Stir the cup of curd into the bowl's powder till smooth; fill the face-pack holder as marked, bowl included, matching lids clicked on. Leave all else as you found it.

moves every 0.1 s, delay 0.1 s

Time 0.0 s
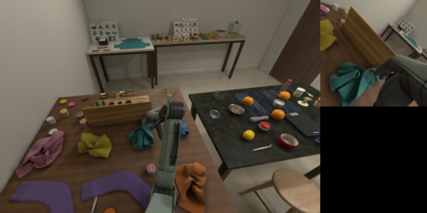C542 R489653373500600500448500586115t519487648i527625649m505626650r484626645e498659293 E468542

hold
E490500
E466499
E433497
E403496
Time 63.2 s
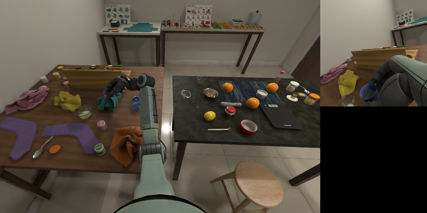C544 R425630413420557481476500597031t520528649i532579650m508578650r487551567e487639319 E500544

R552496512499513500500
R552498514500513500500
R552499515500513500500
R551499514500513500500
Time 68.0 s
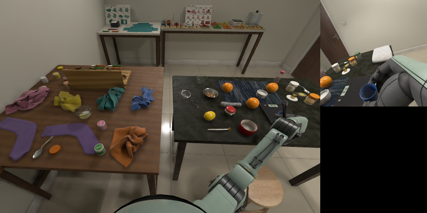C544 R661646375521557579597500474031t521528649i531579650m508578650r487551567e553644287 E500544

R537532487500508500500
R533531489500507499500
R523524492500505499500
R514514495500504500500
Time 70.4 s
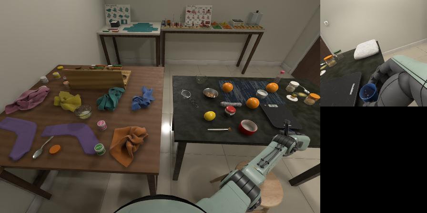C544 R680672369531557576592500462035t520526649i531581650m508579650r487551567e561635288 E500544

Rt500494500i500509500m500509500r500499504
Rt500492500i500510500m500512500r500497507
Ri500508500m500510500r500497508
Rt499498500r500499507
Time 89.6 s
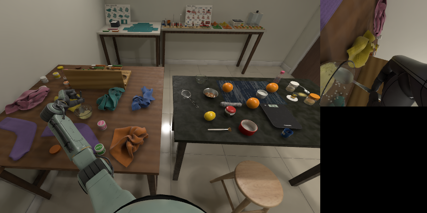C544 R376643415542544579413496549000t522545629i525564630m508553580r487550572e439636299 E500544

R504500482
R509500484
R514501493
R518501509
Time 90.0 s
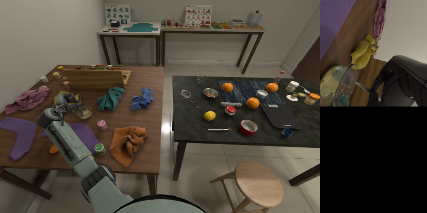C544 R378643407542544580413496548000t522545629i525564630m508553580r487550572e441641294 E500544

R517500517
R510500513
R503500509
R498500507
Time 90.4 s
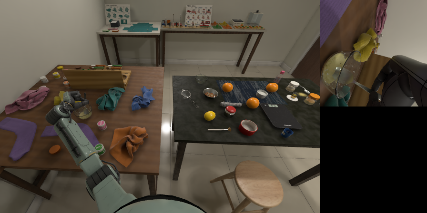C544 R384643412542544579413496549000t522545629i525564630m508553580r487550572e444642295 E500544

R495499505
R492499502
R492500498
R494500494
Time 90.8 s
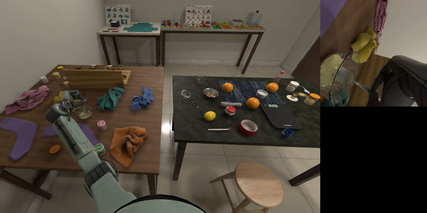C544 R381643414542544579413496549000t522545629i525564630m508553580r487550572e443640297 E500544

R498500493
R502500493
R505499489
R508499481
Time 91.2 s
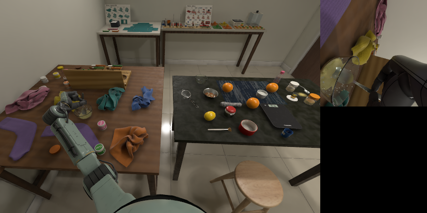C544 R381643411542544579413496549000t522545629i525564630m508553580r487550572e442641296 E500544

R511499484
R514500498
R513500510
R510500516
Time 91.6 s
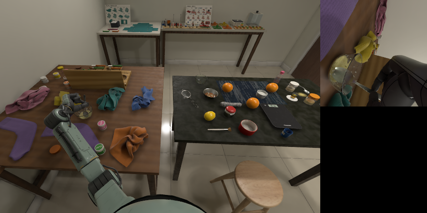C544 R386643408542544580413496549000t522545629i525564630m508553580r487550572e446646292 E500544

R505500517
R500500516
R496499516
R493499516
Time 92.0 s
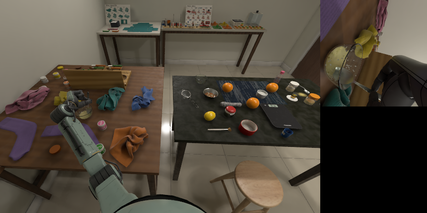C544 R387643415543544579413496549000t522545629i525564630m508553580r487550572e446643296 E500544

R489500512
R485500508
R481499502
R481500495
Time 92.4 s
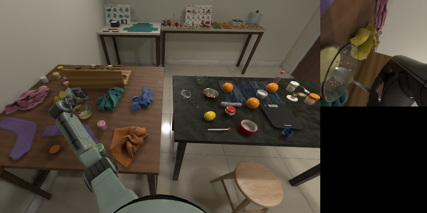C544 R382643420543544579413496549000t522545629i525564630m508553580r487550572e442637300 E500544

R485500490
R489500485
R494499482
R499500481
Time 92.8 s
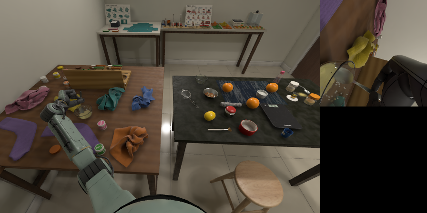C544 R376643415542544579413496549000t522545629i525564630m508553580r487550572e439636299 E500544

R504500482
R509499484
R510500488
hold
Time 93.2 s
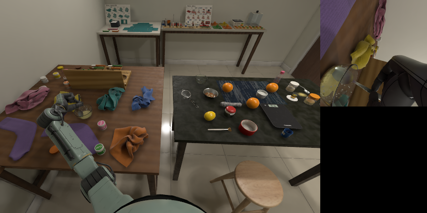C544 R378643407542544580413496548000t522545629i525564630m508553580r487550572e441641294 E500544

hold
hold
hold
R509499498
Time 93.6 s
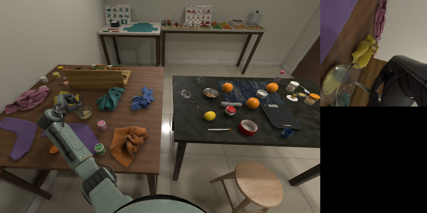C544 R379643406542544579413496549000t522545629i525564630m508553580r487550572e442643293 E500544

R517499498
R520500503
R517500509
R512501513
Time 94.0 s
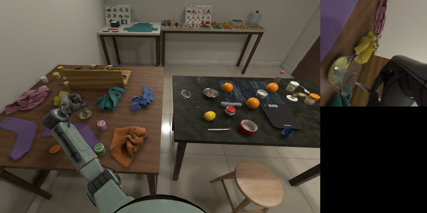C544 R385643407542544579413496549000t522545629i525564630m508553580r487550572e445646292 E500544

R507500516
R502499517
R498500516
R494500515
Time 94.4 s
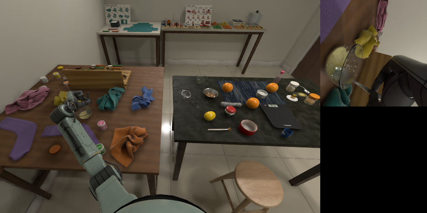C544 R388643414543544579413496549000t522545629i525564630m508553580r487550572e446644296 E500544

R491500514
R487499511
R483499506
R481499498
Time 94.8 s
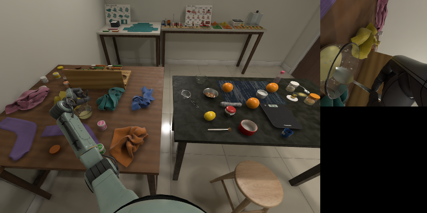C544 R383643420543544579413496549000t522545629i525564630m508553580r487550572e443638300 E500544

R483500492
R487500487
R491499484
R497500482
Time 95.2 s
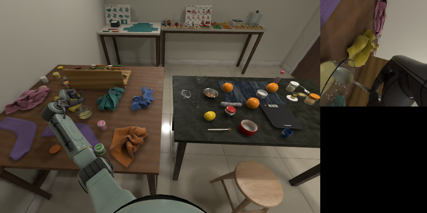C544 R376643415542544579413496549000t522545629i525564630m508553580r487550572e439635299 E500544

R501500481
R506500482
R512500486
R519500497
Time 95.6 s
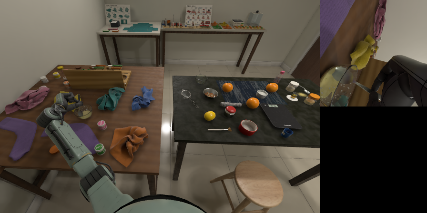C544 R377643408542544580413496548000t522545629i525564630m508553580r487550572e441641294 E500544

R524500508
R520501515
R512500518
R501500518
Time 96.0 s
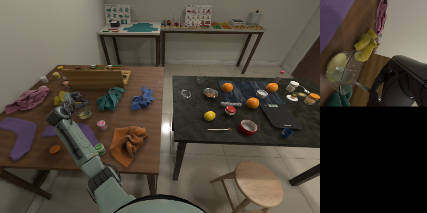C544 R386643411542544579413496549000t522545629i525564630m508553580r487550572e445644294 E500544

R491500516
R485500510
R482499501
R483499491
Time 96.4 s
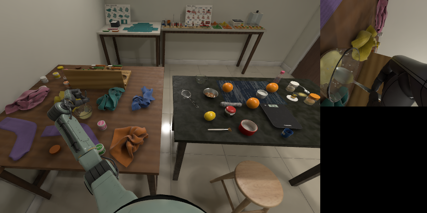C544 R382643417543544579413496549000t522545629i525564630m508553580r487550572e443639299 E500544

R489500484
R499500481
R508500482
R513499484
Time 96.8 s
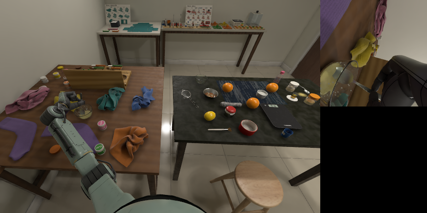C544 R379643410542544579413496549000t522545629i525564630m508553580r487550572e441640296 E500544

R515499487
R515499497
R515500507
R512501514
